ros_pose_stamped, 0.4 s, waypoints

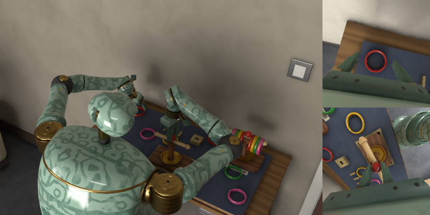R 456 -64 1022, 0 0 -100, -97 22 0, 26. L 679 260 916, 49 -1 -87, 0 -100 1, 95. Base. Camera -607 -587 2085, 70 38 -61, 50 -86 3
right_pose: {position: {x: 0.4560, y: -0.0642, z: 1.0221}, orientation: {x: -0.623, y: 0.782, z: 0.001, w: 0.000}}
right_gripper: {position: 0.0261}
left_pose: {position: {x: 0.6787, y: 0.2603, z: 0.9159}, orientation: {x: 0.967, y: 0.002, z: 0.256, w: 0.004}}
left_gripper: {position: 0.0952}
base: {forward: 0.0000, left: 0.0000, turn_left: 0.000}

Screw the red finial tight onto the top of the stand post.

right_pose: {position: {x: 0.4558, y: -0.0638, z: 1.0208}, orientation: {x: -0.832, y: 0.555, z: 0.001, w: -0.001}}
right_gripper: {position: 0.0398}
left_pose: {position: {x: 0.6788, y: 0.2602, z: 0.9157}, orientation: {x: 0.967, y: 0.002, z: 0.256, w: 0.004}}
base: {forward: 0.0001, left: 0.0000, turn_left: 0.000}
